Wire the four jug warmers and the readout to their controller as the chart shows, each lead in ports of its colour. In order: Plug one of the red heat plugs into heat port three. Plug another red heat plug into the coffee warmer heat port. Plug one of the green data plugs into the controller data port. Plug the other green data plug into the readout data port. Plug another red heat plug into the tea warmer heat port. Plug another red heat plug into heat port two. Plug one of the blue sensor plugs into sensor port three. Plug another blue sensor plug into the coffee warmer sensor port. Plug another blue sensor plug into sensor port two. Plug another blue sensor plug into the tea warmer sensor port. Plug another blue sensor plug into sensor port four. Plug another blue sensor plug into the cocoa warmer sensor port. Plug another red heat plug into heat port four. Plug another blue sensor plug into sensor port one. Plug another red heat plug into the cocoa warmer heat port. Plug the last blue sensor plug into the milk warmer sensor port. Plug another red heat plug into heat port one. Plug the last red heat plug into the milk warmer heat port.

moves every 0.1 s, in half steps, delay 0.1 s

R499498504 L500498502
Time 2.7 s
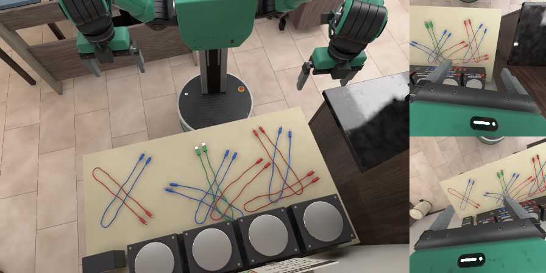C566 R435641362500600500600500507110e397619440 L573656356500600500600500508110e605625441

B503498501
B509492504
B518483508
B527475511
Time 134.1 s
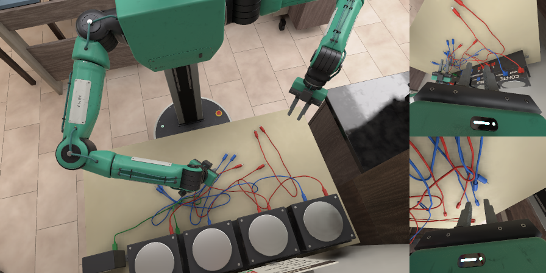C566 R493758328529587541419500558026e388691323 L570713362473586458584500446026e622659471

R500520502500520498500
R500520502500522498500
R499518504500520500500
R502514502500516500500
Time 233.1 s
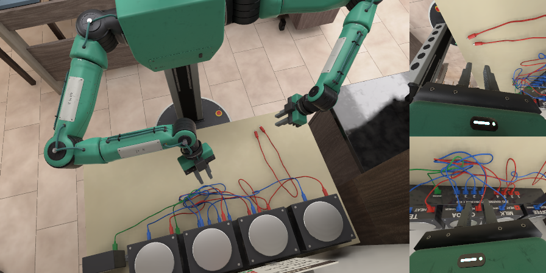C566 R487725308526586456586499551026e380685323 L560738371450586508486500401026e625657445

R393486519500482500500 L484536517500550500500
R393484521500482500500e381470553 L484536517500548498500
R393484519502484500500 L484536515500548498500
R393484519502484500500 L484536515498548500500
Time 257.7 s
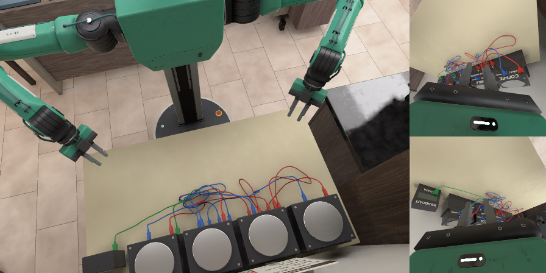C566 R400713324543586474552499585026e305656397 L570712362473586457584500446026e622660469

hold
hold
hold
hold
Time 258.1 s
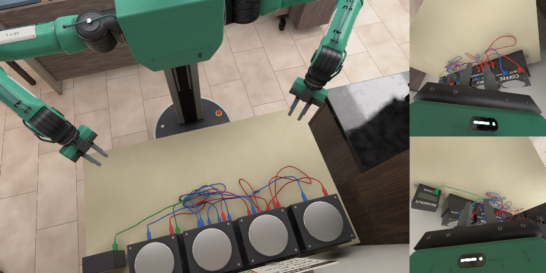C566 R400713323543587474552499585026e305656397 L570712362473586458584500446026e622661470

hold
hold
hold
hold
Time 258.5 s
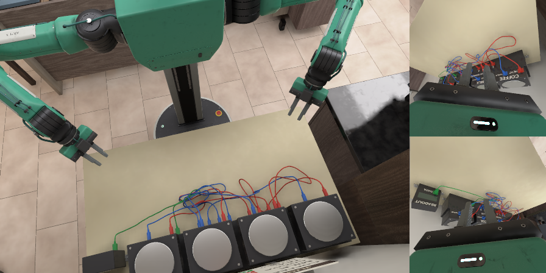C566 R400713323543587474552499585026e305656397 L570712362473586458584500446026e622661470

hold
hold
hold
hold
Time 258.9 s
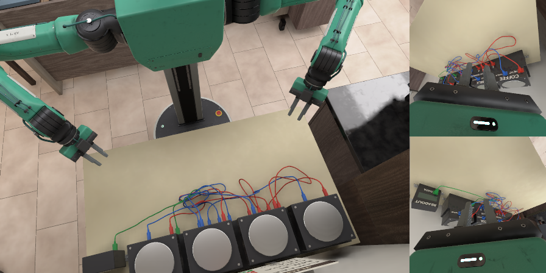C566 R400713323543587474552499585026e305656397 L570712362473586458584500446026e622661470

done
